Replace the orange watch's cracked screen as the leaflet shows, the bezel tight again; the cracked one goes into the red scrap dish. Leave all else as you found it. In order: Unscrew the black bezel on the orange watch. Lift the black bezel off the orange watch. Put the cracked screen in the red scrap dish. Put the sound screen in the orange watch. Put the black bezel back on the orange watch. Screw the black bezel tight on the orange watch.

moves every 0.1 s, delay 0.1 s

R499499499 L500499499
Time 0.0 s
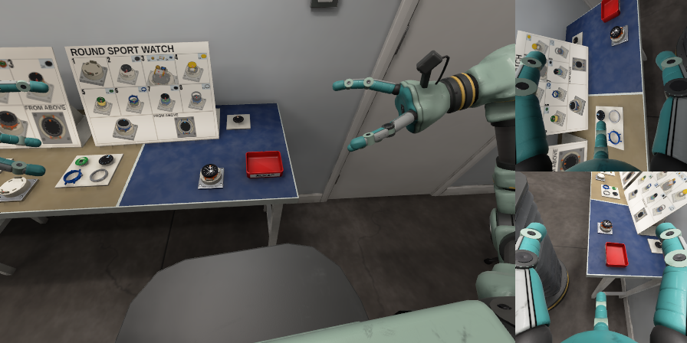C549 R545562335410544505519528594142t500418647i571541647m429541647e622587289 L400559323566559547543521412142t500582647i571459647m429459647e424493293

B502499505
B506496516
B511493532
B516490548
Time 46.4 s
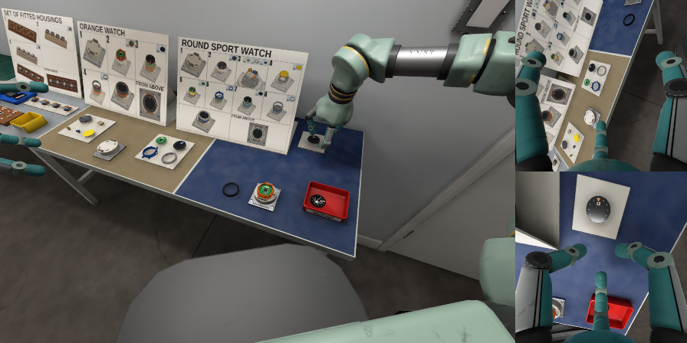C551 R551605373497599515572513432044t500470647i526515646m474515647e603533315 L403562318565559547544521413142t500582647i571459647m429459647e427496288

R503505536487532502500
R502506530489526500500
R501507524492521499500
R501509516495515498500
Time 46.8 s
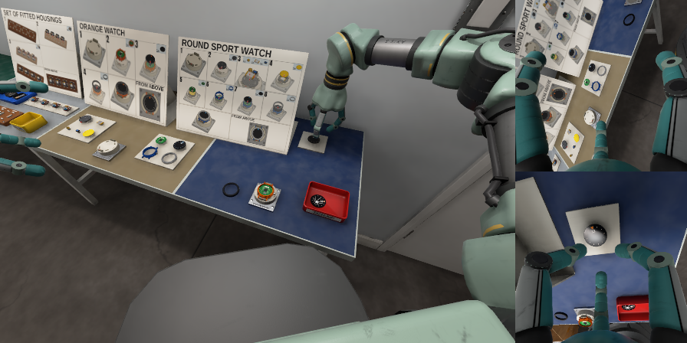C551 R552607383499600502547503412044t500470647i526515646m474515647e590536322 L403562318565559547544521413142t500582647i571459647m429459647e427496288

R501510509
hold
R501504501
R501501499500501500500
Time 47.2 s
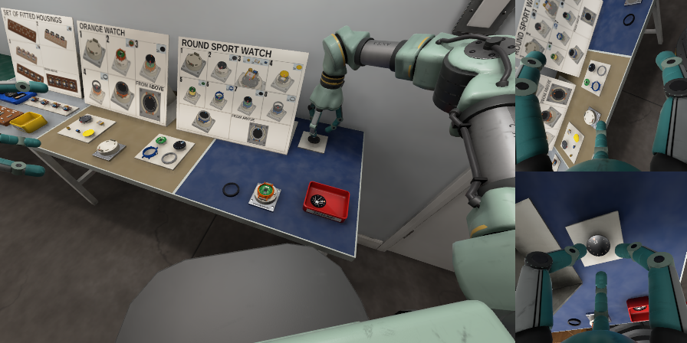C551 R552610385500600500541500409044t500470647i526515646m474515647e586539324 L403562318565559547544521413142t500582647i571459647m429459647e427496288

hold
hold
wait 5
R499504498t500498500i502501500m499501500
R497511498
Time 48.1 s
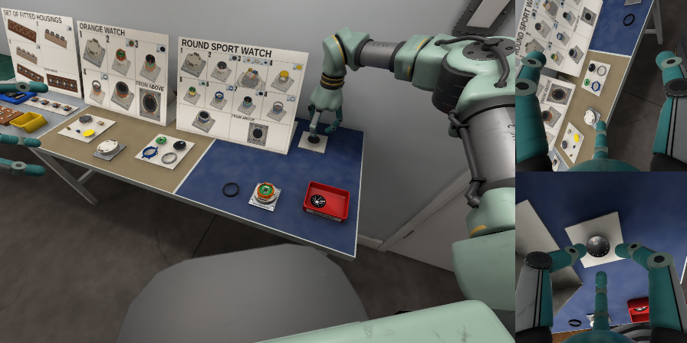C551 R552610385500600500540500408044t500470647i526515646m474515647e586539324 L403562318565559547544521413142t500582647i571459647m429459647e427496288

R496518498
R496521499
R498519499
R499515499
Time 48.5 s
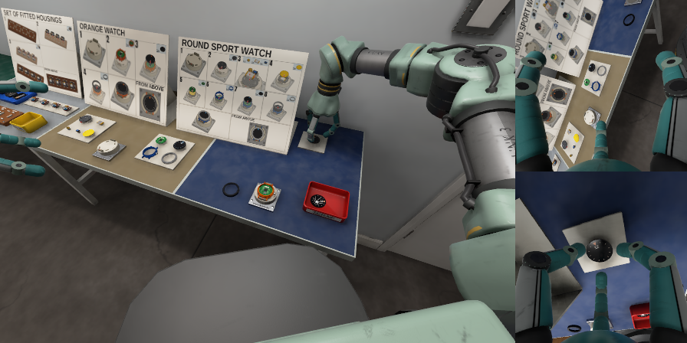C551 R551616385500600500540500408047t500468647i528516646m473516647e585543325 L403562318565559547544521413142t500582647i571459647m429459647e427496288

hold
hold
hold
hold
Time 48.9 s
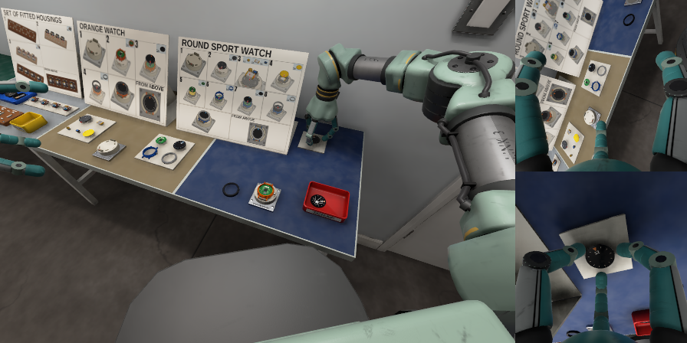C551 R551619385500600500540500408047t500468647i528516646m473516647e585544325 L403562318565559547544521413142t500582647i571459647m429459647e427496288

R500500498500499500500t500504500i497498500m504497500
Rt500505500i496498500m505497500
Rt500505500i496498500m505497500
R500499499t500505500i496498500m505497499
Rt500505500i496498500m505497500
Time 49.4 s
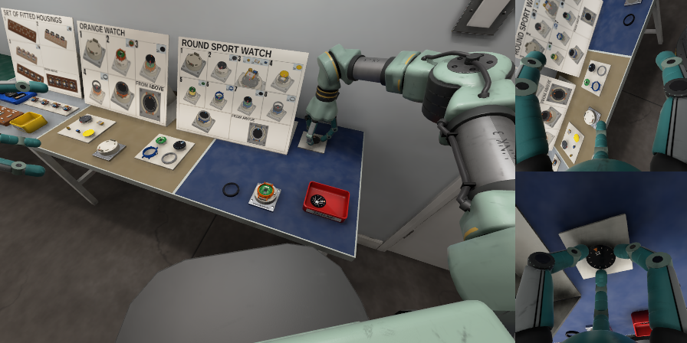C551 R551619385500600500541500409037t500474647i524513646m478513647e585544325 L403562318565559547544521413142t500582647i571459647m429459647e427496288

R500499499500501500500t500499500i496498500m501499500
Rt500502499i498499499m503498499
Rt500506497i493496497m508495496
Rt500507498
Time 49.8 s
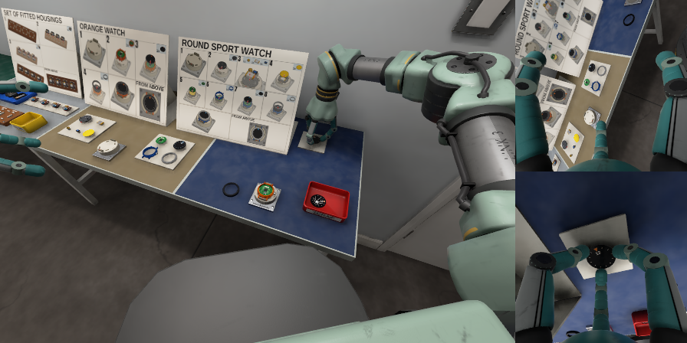C551 R551619386500600500540500408033t500475646i522512646m479512647e585544325 L403562318565559547544521413142t500582647i571459647m429459647e427496288

hold
Rt500503499i495497498m506497498
Rt500503499i494497497m507496497
Rt500504499i492496497m508496497
Rt500505498i491495496m509495496
Rt500506498i490495496m510494496
Ri489494495m511494495
Rt500507497m512493494
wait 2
R500497499
R500492498
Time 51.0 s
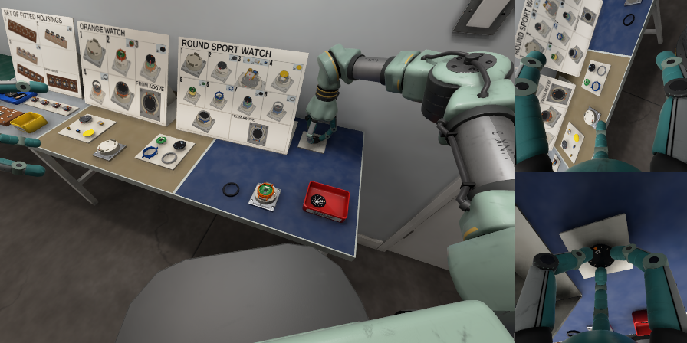C551 R551619386500600500540500408027t500479645i520511645m482510646e585544325 L403562318565559547544521413142t500582647i571459647m429459647e427496288

R500485497501500500500
R500477495502500500500
R500470487505501500500
R499467478509501500500
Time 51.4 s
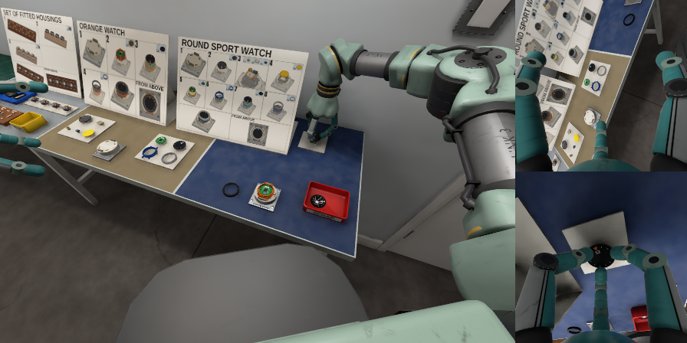C551 R551614384500600501540501408027t500479645i520511645m482510646e587540324 L403562318565559547544521413142t500582647i571459647m429459647e427496288

R496468468515502501500
R492472460520502502500
R485476452525503504500
R476479446528504507500
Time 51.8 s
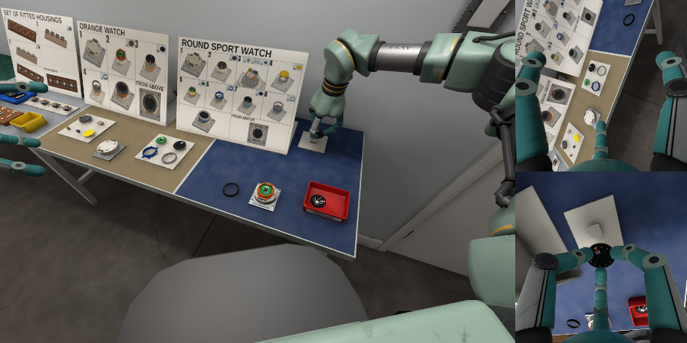C551 R549605375499598520538519409027t500479645i520511645m482510646e601534316 L403562318565559547544521413142t500582647i571459647m429459647e427496288

R466482441526504509500
R455485438519504511500
R447488437509504510500
R443492439498504509500e474492515
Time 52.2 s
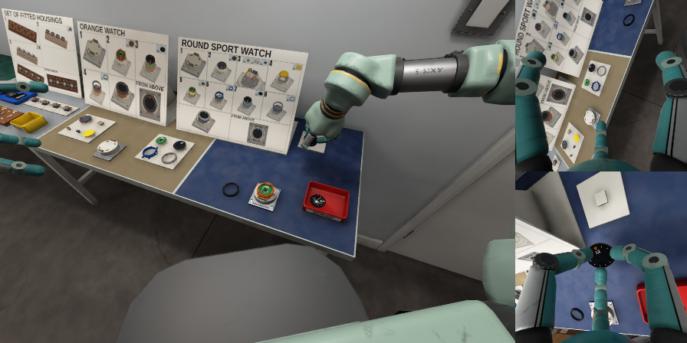C551 R537600358492590543531543415027t500479645i520511645m482510646e608533312 L403562318565559547544521413142t500582647i571459647m429459647e427496288

R442496443488504505500
R443499447478504501500
R447502452472504497500
R454506457470504494500
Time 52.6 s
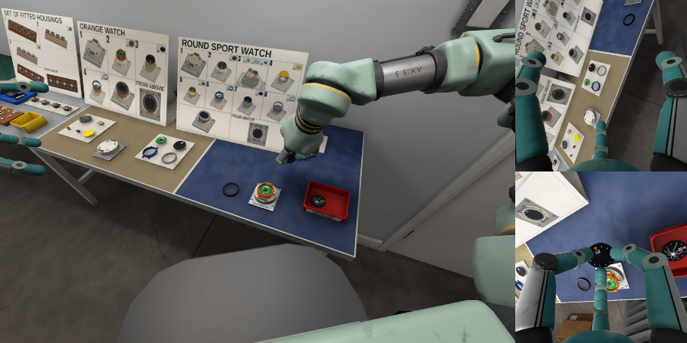C551 R520600340491596527525529408027t500479645i520511645m482510646e594530319 L403562319565559547544521413142t500582647i571459647m429459647e427496289

R462509463474503493500
R471512469480502493500
R480514476486501495500
R488513485492501497500
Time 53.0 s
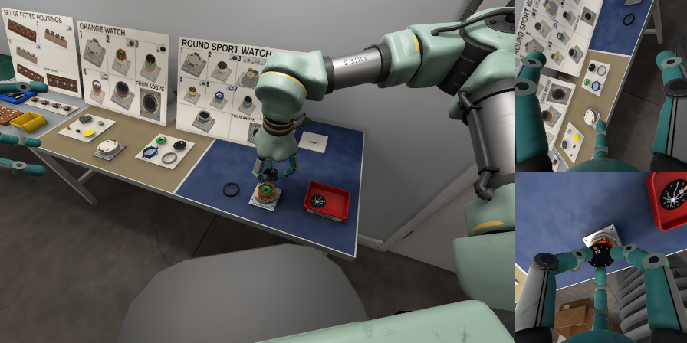C549 R507605335499600503523504403027t500479645i520511645m482510646e577532329 L400563324566559547543521412142t500582647i571459647m429459647e425497294

R495511492
hold
hold
hold
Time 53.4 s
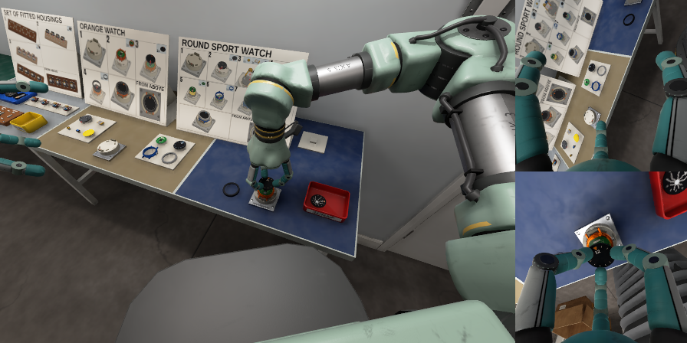C551 R508606328500600500523500403027t500479645i520511645m482510646e577533326 L403562318565559547544521413142t500582647i571459647m429459647e427496288

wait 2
R500504499
R500508499500499500500
R499513499
R500514500
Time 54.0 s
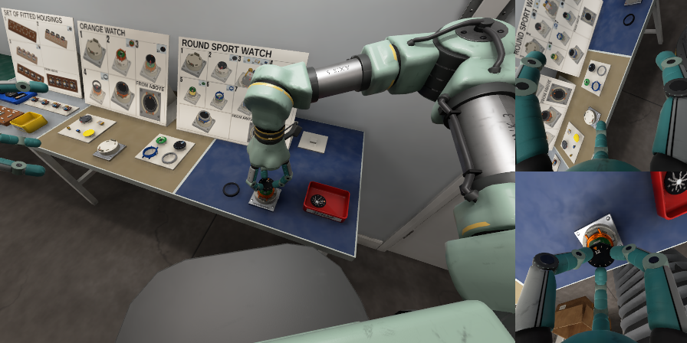C551 R508608328500600500524500403027t500479645i520511645m482510646e577535326 L403562318565559547544521413142t500582647i571459647m429459647e427496288

R500513500
R500510500
hold
hold
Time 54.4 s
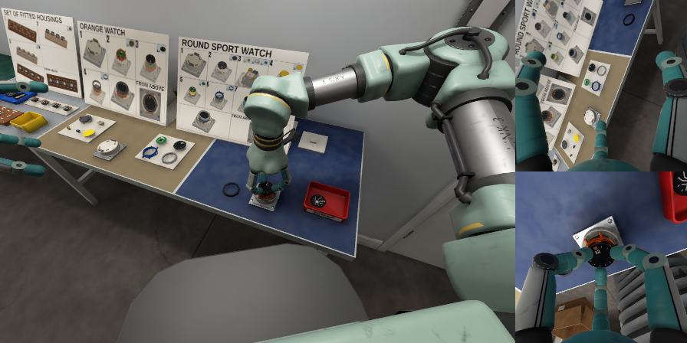C551 R508612328500600500524500403027t500479645i520511645m482510646e576537327 L403562318565559547544521413142t500582647i571459647m429459647e427496288

hold
R501499499
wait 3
R501499498
R501500498
R501501499
R501502499
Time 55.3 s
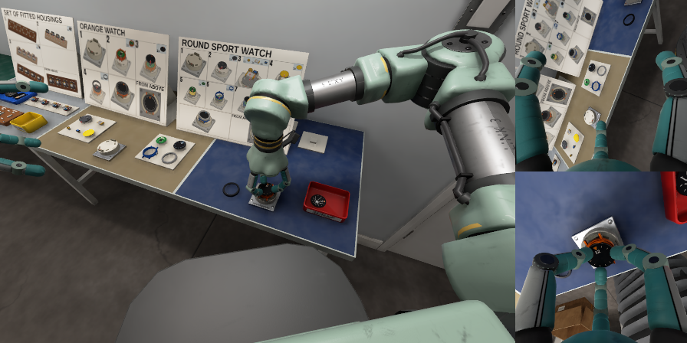C551 R508613328500600500524500403027t500479645i520511645m482510646e577537327 L403562318565559547544521413142t500582647i571459647m429459647e427496288

hold
hold
hold
R501500500
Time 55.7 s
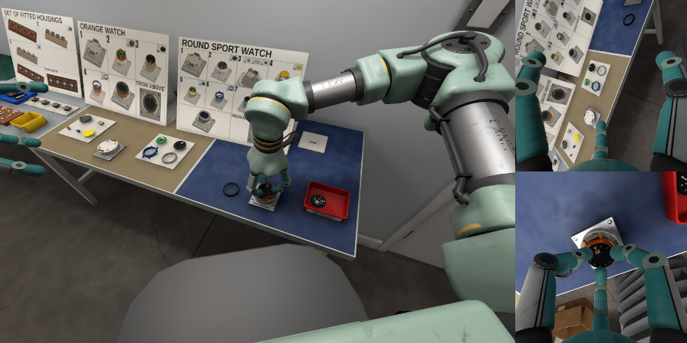C551 R508613328500600500524500403027t500479645i520510645m482510645e577538327 L403562318565559547544521413142t500582647i571459647m429459647e427496289

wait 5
Rt500506498i490496496m509495496
R500500499500499500500t500498500i498500499m501500499
Rt500489501i507505501m491506501
R500500499500500500500t500486501i511507501m488508501
Rt500485501i512508501m488507501
Rt500493501i507504501
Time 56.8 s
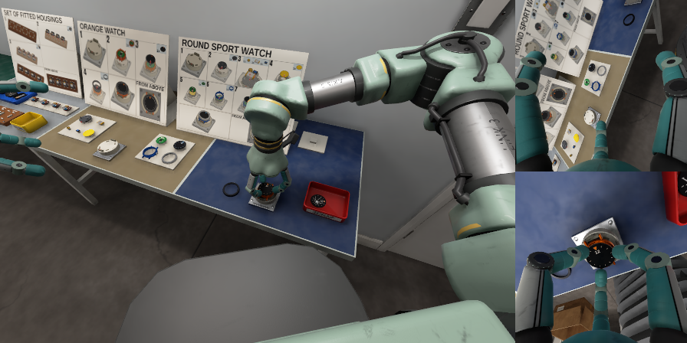C551 R508613328500600500525500403046t500468646i527515646m474515646e576538327 L403562318565559547544521413142t500582647i571459647m429459647e427496288

R501494499t500498500i502502500
R501490499500499500500t500501500
R500488499500495500500
R498488500500489500500
